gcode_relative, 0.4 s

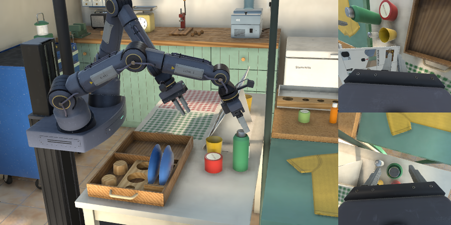R 748 -89 193, 38 14 -91, 34 -94 0, 80. L 491 21 185, 52 -1 -85, -85 -2 -52, 15. Base. Camera 895 -1523 844, -27 88 -38, 96 28 -4

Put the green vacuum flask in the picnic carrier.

T1 G91 G1 X-4.4 Y1.4 Z-24.7
